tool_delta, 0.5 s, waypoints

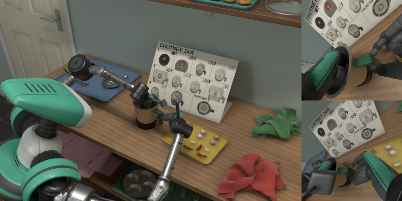R 49 785 976, -69 41 60, 72 28 63, 9, tips 15 30 124, 15 63 125, 6 45 63, -10 43 56, -22 42 51. L -25 825 1041, -15 99 7, -37 1 -93, 16, tips 15 -24 124, 15 -68 125, 6 -44 69, -10 -40 61, -21 -40 55. Base. Camera 878, 0 58 81, 100 0 0

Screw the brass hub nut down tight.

R500500500500500500491t503513497i501489497m500500500r500500500l500500500 L500501500513501582485t500488497i502512497m500499494r500499496l499499496 B500500500
